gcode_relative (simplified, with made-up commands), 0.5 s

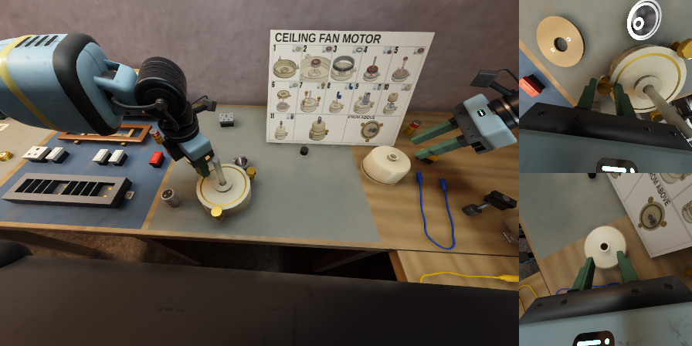R 521 -371 933, 12 49 -86, 97 -24 0, 40. L 455 173 888, 0 1 -100, -65 -76 -1, 32. Base. Camera 203 4 1246, 57 4 -82, 6 -100 0

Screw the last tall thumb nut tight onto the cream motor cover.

T2 G91 G1 X-0.4 Y0.4 Z0.2 A-0.3 B-0.4 C59.8 S32.3
